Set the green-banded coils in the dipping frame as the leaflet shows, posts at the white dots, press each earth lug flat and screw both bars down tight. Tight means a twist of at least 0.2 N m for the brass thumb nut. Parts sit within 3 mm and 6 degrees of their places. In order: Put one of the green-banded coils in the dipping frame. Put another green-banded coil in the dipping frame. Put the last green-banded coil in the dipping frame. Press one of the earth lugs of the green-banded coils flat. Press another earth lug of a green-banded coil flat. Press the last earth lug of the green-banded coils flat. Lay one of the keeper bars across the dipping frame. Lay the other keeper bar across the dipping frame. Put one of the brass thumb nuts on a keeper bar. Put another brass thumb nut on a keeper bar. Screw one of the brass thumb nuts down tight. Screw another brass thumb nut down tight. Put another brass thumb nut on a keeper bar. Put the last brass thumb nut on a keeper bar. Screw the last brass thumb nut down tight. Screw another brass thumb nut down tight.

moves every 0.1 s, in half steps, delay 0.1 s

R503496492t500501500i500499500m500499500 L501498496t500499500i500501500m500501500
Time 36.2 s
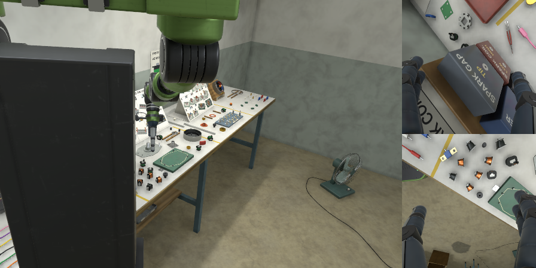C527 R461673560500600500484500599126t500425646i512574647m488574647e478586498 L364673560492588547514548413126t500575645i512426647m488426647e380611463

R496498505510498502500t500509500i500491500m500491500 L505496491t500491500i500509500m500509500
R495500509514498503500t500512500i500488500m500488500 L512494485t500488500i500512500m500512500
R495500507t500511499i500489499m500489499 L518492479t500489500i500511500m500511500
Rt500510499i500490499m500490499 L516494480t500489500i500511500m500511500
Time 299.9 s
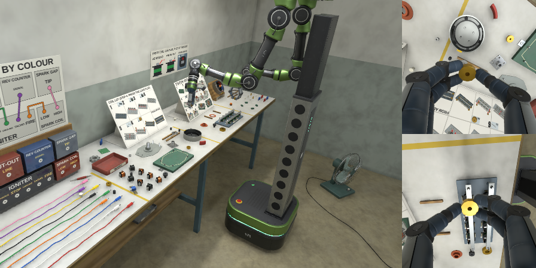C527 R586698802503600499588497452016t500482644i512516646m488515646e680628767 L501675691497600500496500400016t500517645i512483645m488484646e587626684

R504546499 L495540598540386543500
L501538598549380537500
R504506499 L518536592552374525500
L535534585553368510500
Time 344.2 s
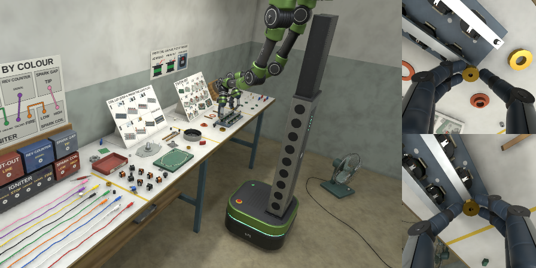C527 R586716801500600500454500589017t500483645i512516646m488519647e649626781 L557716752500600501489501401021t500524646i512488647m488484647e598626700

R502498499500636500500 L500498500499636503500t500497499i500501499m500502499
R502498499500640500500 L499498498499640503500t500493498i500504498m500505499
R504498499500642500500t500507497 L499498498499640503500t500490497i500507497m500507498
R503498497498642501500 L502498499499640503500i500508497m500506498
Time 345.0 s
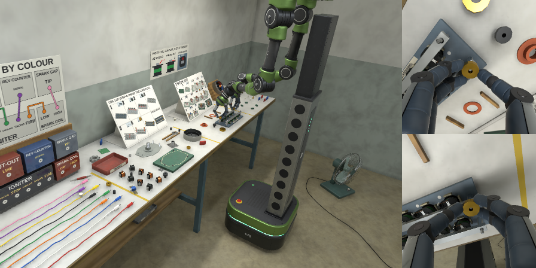C527 R585716802501600500579499561016t500483645i512515646m488519647e667629772 L557716753501600500400501494015t500520645i512484648m488491644e608629682

R505498496501626502500 L501498497501624504500t500494498i500512495
R503498497501612504500 L499498496501610504500
R501500497501596504500m500497499 L498498501503596503500i500515494
R499498498501572504500 L496498501503572503500
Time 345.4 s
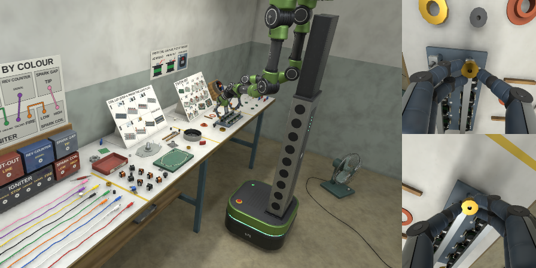C527 R586716801501600499600499499017t500482645i512516646m488516646e675629768 L557716753500600499417501556015t500519645i512483648m488492644e612629674

R499498498503544501500 Li500513495
R501500497503522501500
R501500497 L496498501502508499500t500496499
Li500515495
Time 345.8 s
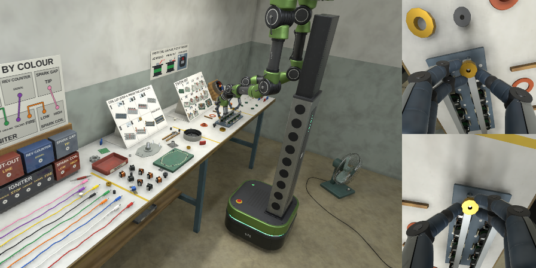C527 R585716802500600500597500475017t500482645i512516646m488516646e677629767 L557716753499600500433499575015t500518644i512481648m488491644e614629672

hold
hold
hold
Rt500505499i500497499m500498500 L495498498500498500500t500499500i500508498
R502500493500494500500t500499500i500499500m500499500 L494498496500492500500t500501500i500501500
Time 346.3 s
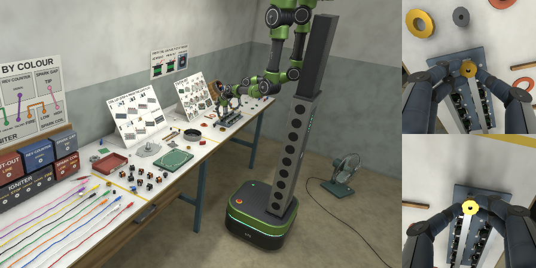C527 R585716802500600500597500474017t500482645i512516646m488517646e677629767 L557716753499600501434499575015t500518644i512481648m488491644e614629672

R502498493499470498500t500498500i500501500m500501500 L494498496500468500500t500502500i500499500m500498500
R503498492499440498500t500497500i500503500m500503500 L496498495499440498500t500503500i500498500m500498500
R502498495500416500500t500497500i500504500m500505500 L498498494499416498500t500504500i500497499m500497500
R500500496500392500500t500494500i500508500m500507500 L500500494501392497500t500507500i500492498m500489500
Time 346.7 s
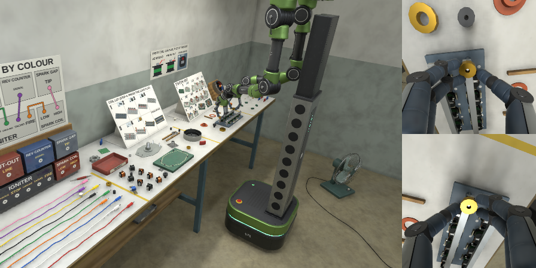C527 R586716801501600500600499497024t500478645i512519647m488519646e676629767 L557715753500600500419500558021t500521645i512478648m488488645e613629673

R499500496499378503500t500494500m500506500 L500500494502376499500t500505501i500494499m500486501
R497498497500396504500t500496500i500504500 L499500498501394504500i500497499m500486501
R497498499498432505500t500499500 Lm500494501
Rm500501500 L500498500499468503500t500501500i500501500
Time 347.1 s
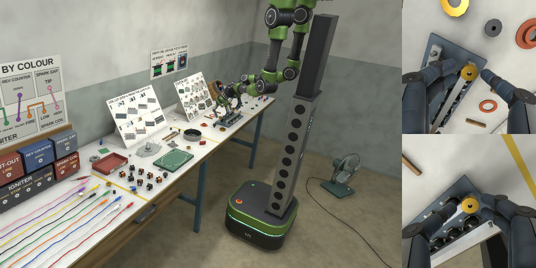C527 R586716800501600500588499547035t500473645i512525647m488525646e672629769 L557716752500600501400500510036t500526645i512473647m488474646e611629677

R502498499 Li500501500
hold
hold
Rt500502500i500497500m500498500 Lt500498500i500503500m500502500
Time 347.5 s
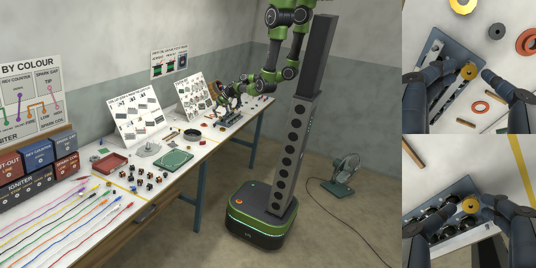C527 R586716801500600499584501555035t500473645i512525647m488525646e671629770 L557715752499600501400499501036t500527645i512474647m488474646e610629679

R500498500502502499500t500505500i500494500m500495500 L502500499500502500500t500495500i500506500m500504500
Lm500504500
Rt500505500i500494500m500495500 Lt500495500i500506500m500504500
Rt500505500i500497500m500495500 Lt500495500i500506500m500504500
